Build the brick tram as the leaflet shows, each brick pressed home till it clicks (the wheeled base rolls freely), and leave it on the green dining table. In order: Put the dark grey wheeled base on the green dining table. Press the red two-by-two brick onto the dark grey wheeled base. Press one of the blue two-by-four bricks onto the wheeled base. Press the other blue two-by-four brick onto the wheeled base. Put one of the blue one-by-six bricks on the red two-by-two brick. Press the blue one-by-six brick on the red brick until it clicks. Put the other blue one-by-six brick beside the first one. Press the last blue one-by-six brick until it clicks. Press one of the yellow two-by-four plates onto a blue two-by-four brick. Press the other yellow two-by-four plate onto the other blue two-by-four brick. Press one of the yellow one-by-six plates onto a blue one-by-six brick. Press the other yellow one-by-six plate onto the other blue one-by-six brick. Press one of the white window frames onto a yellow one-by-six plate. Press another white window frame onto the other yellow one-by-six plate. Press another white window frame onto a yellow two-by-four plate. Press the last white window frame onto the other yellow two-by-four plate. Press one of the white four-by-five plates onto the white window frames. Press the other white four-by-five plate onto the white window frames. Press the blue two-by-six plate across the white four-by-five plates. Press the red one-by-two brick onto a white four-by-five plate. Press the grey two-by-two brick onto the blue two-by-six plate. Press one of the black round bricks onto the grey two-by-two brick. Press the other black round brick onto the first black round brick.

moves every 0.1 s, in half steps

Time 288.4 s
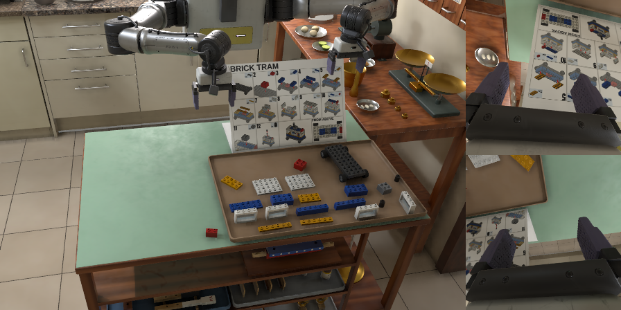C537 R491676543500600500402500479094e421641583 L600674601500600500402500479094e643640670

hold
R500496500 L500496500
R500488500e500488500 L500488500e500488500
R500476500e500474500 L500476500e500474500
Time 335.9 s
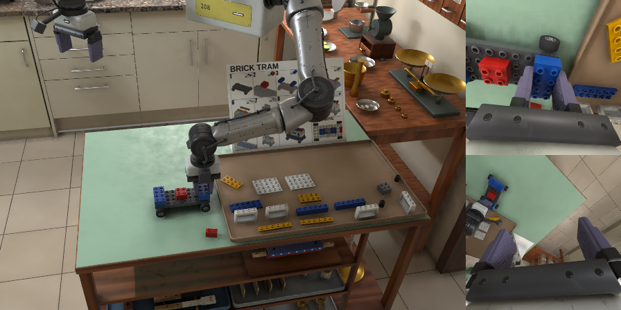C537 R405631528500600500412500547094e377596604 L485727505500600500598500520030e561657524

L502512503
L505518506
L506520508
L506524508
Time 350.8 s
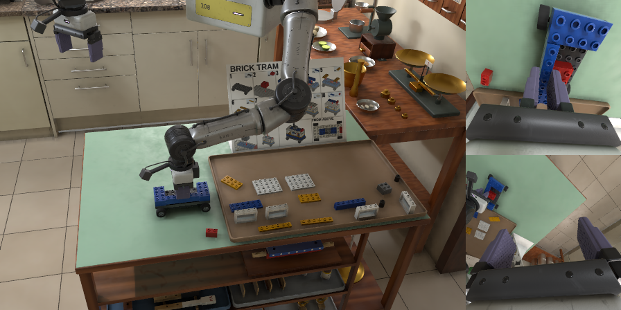C537 R405631528500600500412500547094e377596604 L471722495500600500479500598015e545659525

L503504488
L502512496
L502518503
L504518505
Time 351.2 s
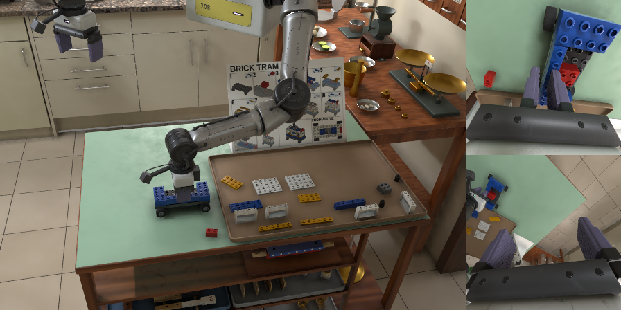C537 R405631528500600500412500547094e377596604 L471723493500600500479500598016e544659526

L506518505
L508520507
L509522508
L506522508
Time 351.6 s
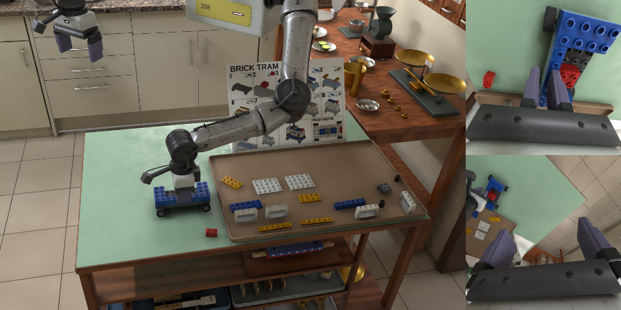C537 R405631528500600500412500547094e377596604 L472724493500600500479499598015e545660526

hold
L504514505
L501508502
L500504500
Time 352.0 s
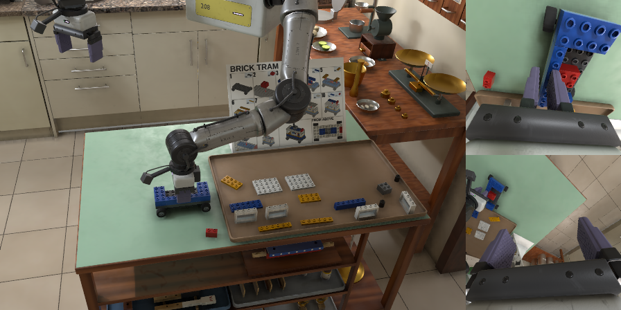C537 R405631528500600500412500547094e377596604 L472724493500600501479499598016e544660526

L499500498
hold
hold
L508480501500500500510
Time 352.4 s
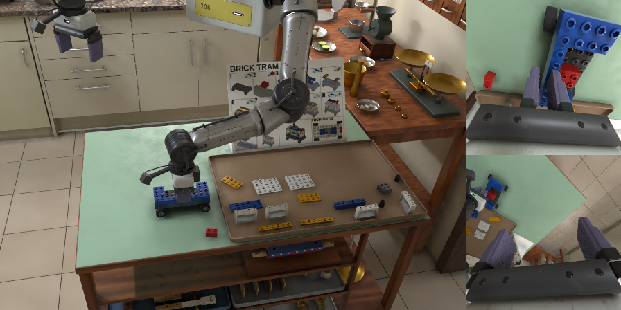C537 R405631528500600500412500547094e377596604 L472723493500600501479499598016e544660526

L521464502
L554468502
L586482505
L608494507500498500500
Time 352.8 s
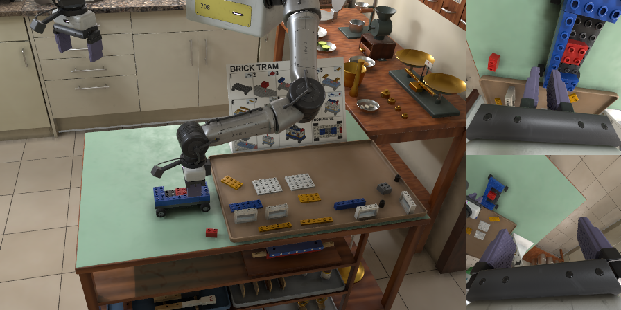C537 R405631528500600500412500547094e377596604 L482717494500600500479500598015e557658524

L613502508
L612504509e607482513
L612504509
L613502508
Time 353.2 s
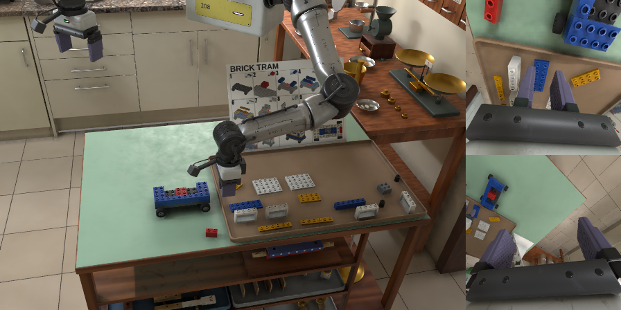C537 R405631528500600500412500547094e377596604 L506718495500600500478500598026e579655527

L614502509
L614502509500498500500
L613502508
L612504506
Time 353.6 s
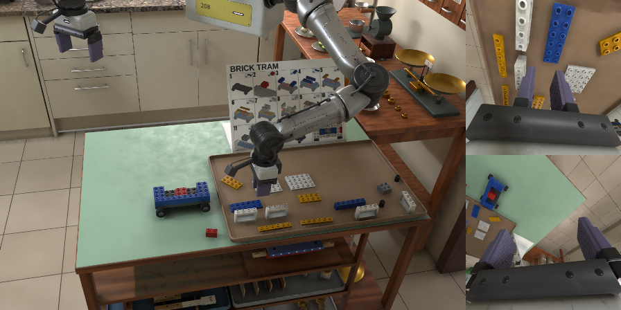C537 R405631528500600500412500547094e377596604 L530718497500600500477500597026e600649533

L610504507
L612502509
L614502509
L613502508500498500500
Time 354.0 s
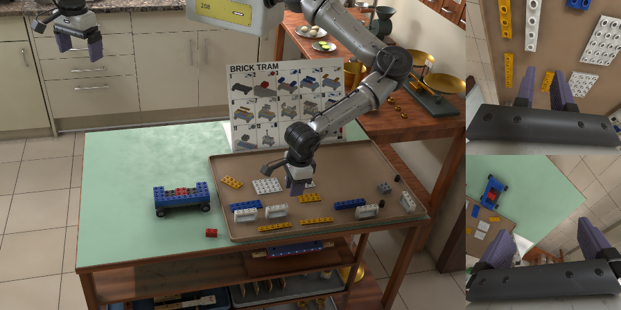C537 R405631528500600500412500547094e377596604 L554719499500600500477500597026e616639541

L613502508
L613502508
L612502509
L603502508
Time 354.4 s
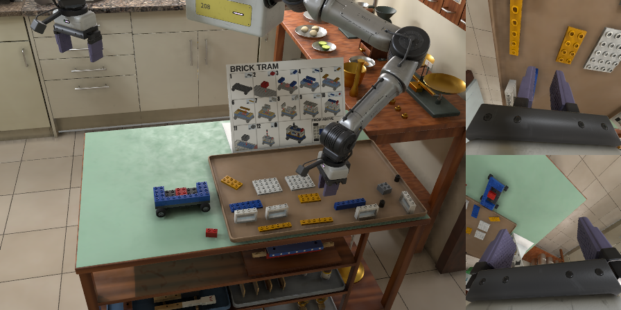C537 R405631528500600500412500547094e377596604 L578719501500600500477500597026e626628549

L589504506
L565512504500498500500
L541518502
L520514503
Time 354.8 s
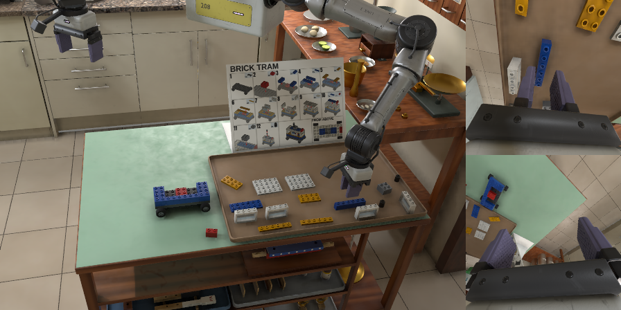C537 R406631528500600500412500547094e377596604 L593721501500600500476500597026e630623553

hold
hold
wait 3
L497500500
hold
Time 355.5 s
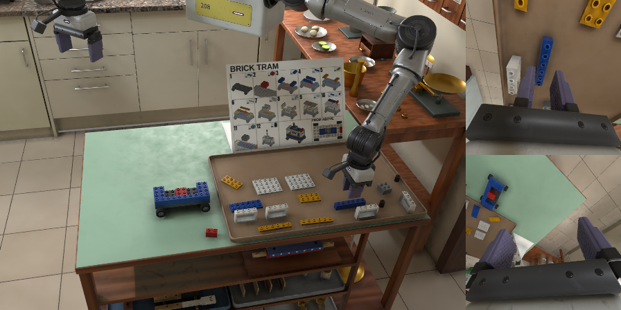C537 R405631528500600500412500547094e377596604 L594722502500600500476500597026e630623553

hold
hold
L506510501
L510520503
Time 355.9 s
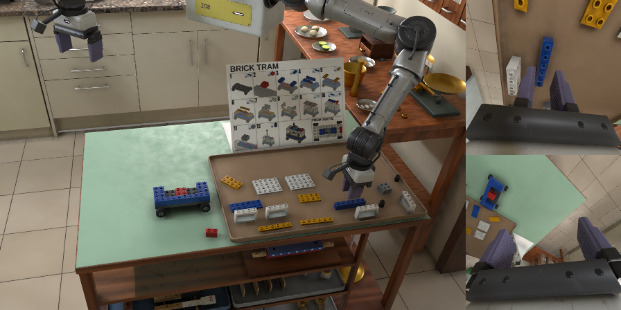C537 R405631528500600500412500547094e377596604 L594723502500600500476500597026e630623553

L510528503
L506530501
L503526500
L500522500
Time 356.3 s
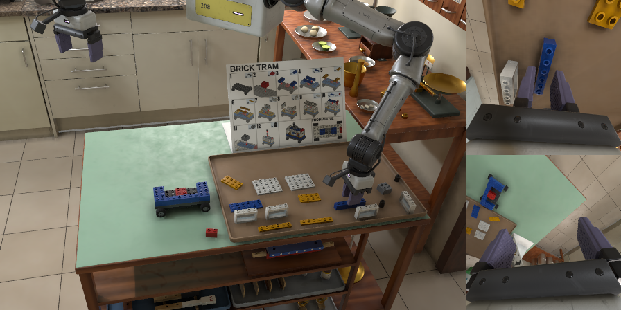C537 R405631528500600500412500547094e377596604 L595729502500600500476500597026e629627552

L500514500
L500508500
hold
L500502500
hold
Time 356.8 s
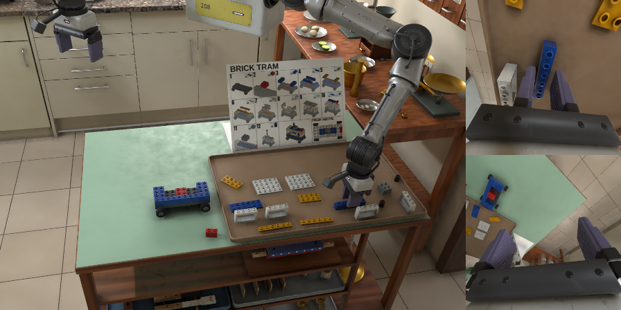C537 R405631528500600500412500547094e377596604 L595731502500600500476500597026e628628551

hold
L500500500500500500475
hold
hold
hold
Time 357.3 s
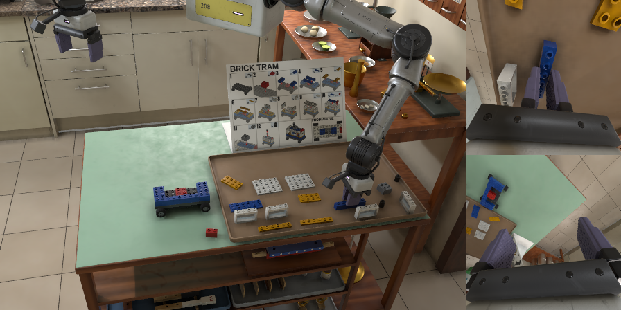C537 R405631528500600500412500547094e377596604 L595731502500600500476500597010e628628551

hold
hold
L500496500
L493482500
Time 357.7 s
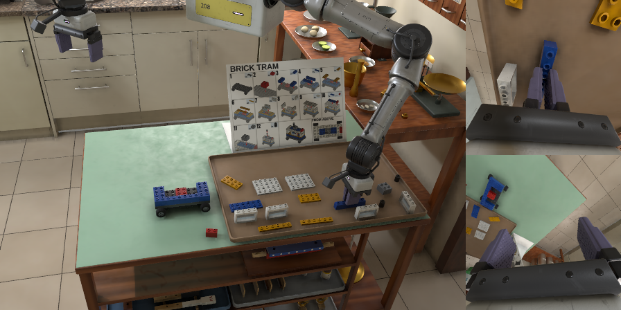C537 R405631528500600500412500547094e377596604 L595730502500600500476500597008e628628552

L482466499
L451462502
L421468504
L399478505500502500500
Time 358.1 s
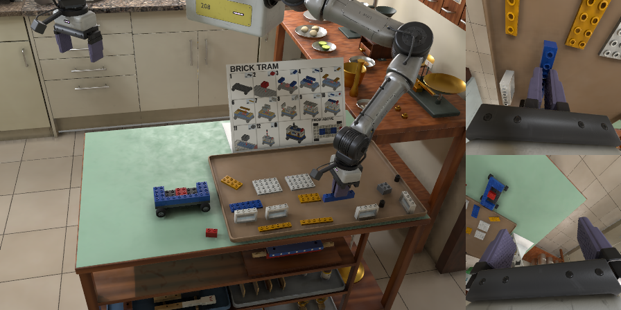C537 R406631528500600500412500547094e377596604 L583723503500600500476500597008e628627551

L392484503500502503500e472528473
L391486504
L388484504
L389486505501502502500
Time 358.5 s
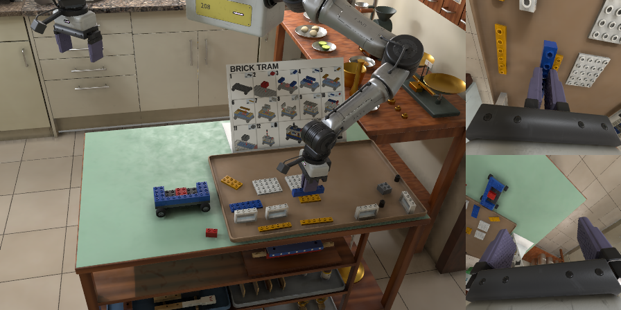C537 R406631528500600500412500547094e377596604 L559720504499600500477500597008e621634545

L389486505
L391486504
L389486505498502501500
L389486505
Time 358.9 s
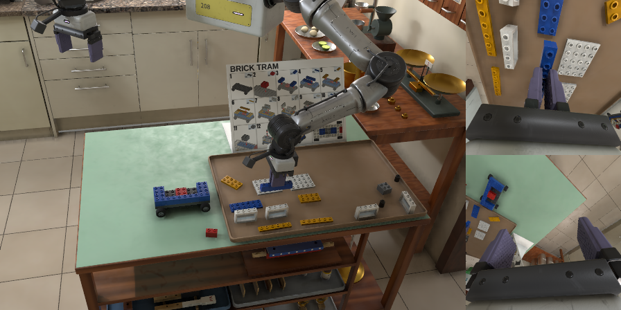C537 R405631528500600500412500547094e377596604 L536717505498600499478500598008e609644538

L389486505500502503500
L391486504
L391486504e416528465
L389486505
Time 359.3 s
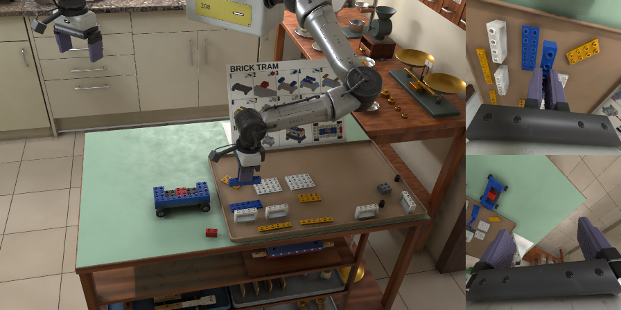C537 R405631528500600500412500547094e377596604 L512714506497600500479500598008e593652531

L389484505500502503500
L389486505
L391486504
L389486505
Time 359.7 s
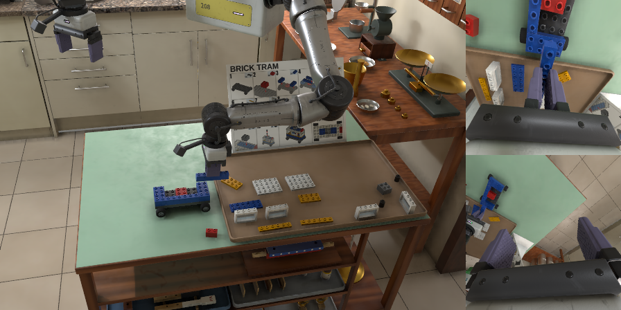C537 R405631528500600500412500547094e377596604 L489710507496600500479499598008e573657526

L394488505498500501500
L404500505
L418514504500502503500
L448528504
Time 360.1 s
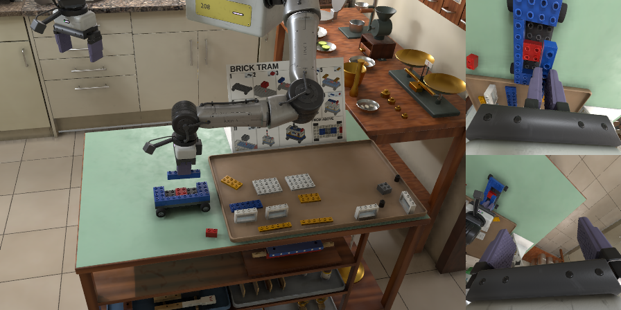C537 R405631528500600500412500547094e377596604 L469712508495600500480499598008e553659525

L478534501
L497528500
L500518500
L500510500
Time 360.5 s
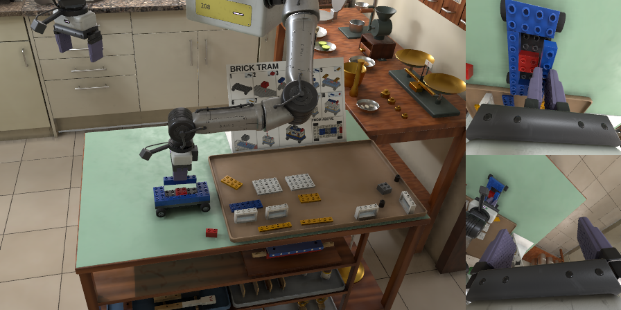C537 R405631528500600500412500547094e377596604 L468717508494600499480500598008e550662527

L500506500
hold
hold
hold
L500504500
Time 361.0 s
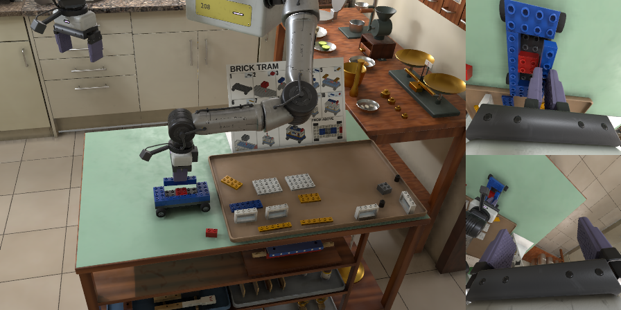C537 R405631528500600500412500547094e377596604 L468717508494600499480500598008e550662527

L500510500
L500512500
L500508500
L500504500
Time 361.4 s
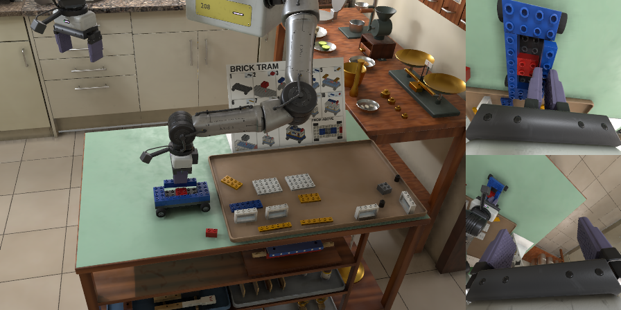C537 R405631528500600500412500547094e377596604 L468719508494600499480500598008e550663527

hold
hold
L500502500
L500502500500500497500
L500502500501500494500
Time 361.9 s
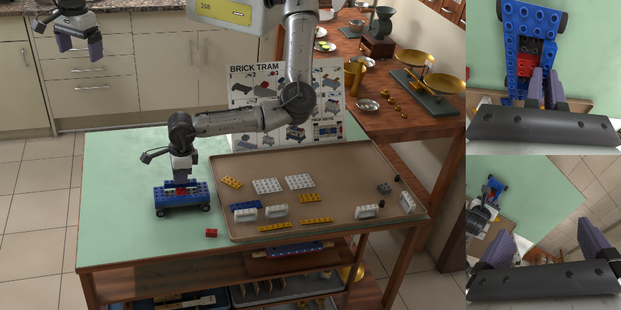C537 R406631528500600500412500547094e377596604 L468720508496600499480500598008e549663527

L500502500
L500504500500500497500
L502504499500500497500
hold
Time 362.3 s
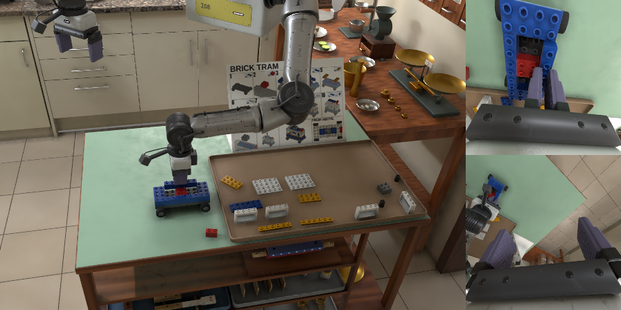C537 R405631528500600500412500547094e377596604 L468720508498600500480500598008e548663527

L500500500
hold
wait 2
L502500499
hold
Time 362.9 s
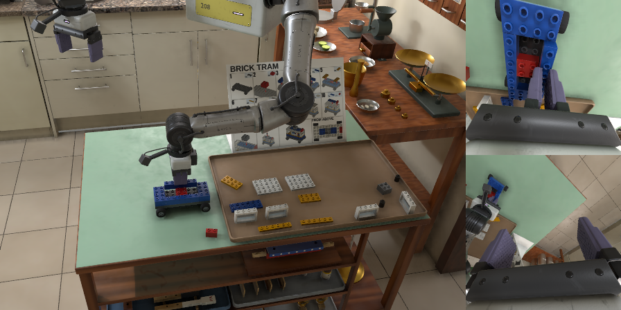C537 R405631528500600500412500547094e377596604 L468720508498600500480500598008e548663527

hold
hold
L500504500500500497500
L500510500502500496500
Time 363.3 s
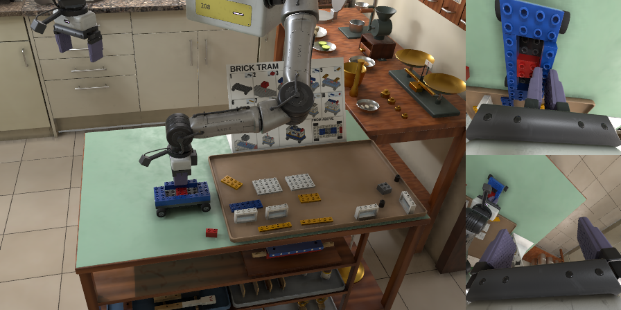C537 R405631528500600500412500547094e377596604 L468721508499600500480500598008e547663528

L500512500
L500510500
L500508500
L499506498
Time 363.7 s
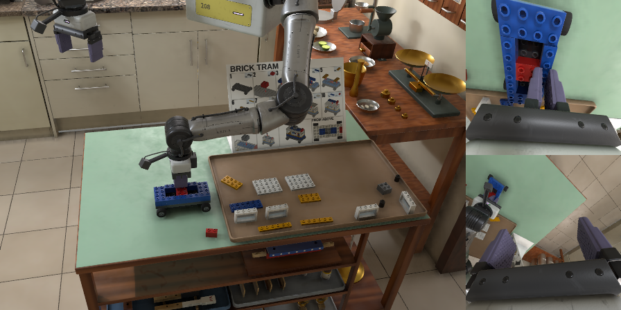C537 R405631528500600500412500547094e377596604 L468723508500600501480499598008e547663528

L500504500
L501506502
hold
hold
L501504502
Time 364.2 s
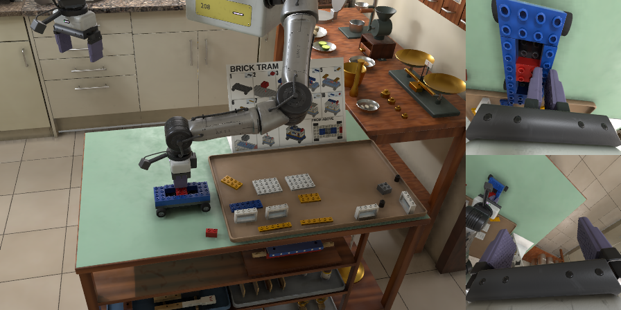C537 R405631528500600500412500547094e377596604 L468723508500600501480499598008e546663528

L500504503e499496496
hold
hold
hold
L501506502
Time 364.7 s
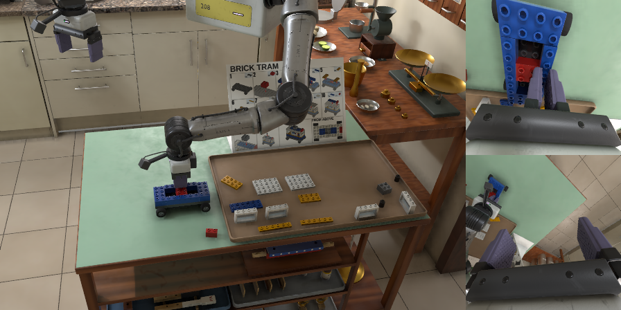C537 R405631528500600500412500547094e377596604 L468723508500600500480500598008e546663527

hold
hold
hold
L500500500
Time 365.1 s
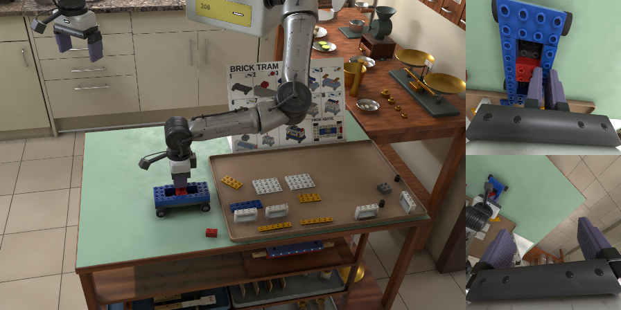C537 R405631528500600500412500547094e377596604 L468723507500600501480499598008e546663527

hold
hold
hold
L500500500500500500510
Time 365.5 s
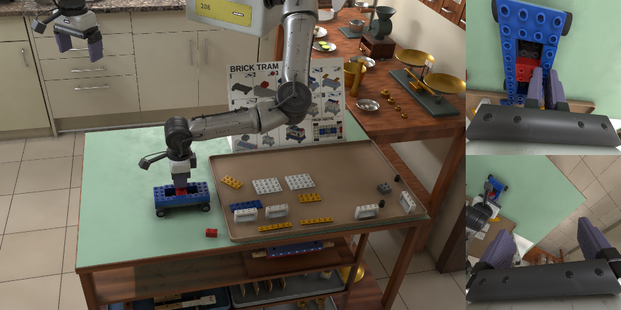C537 R405631528500600500412500547094e377596604 L468723507500600501480499598008e546663527

L500500500500500500507
hold
hold
hold
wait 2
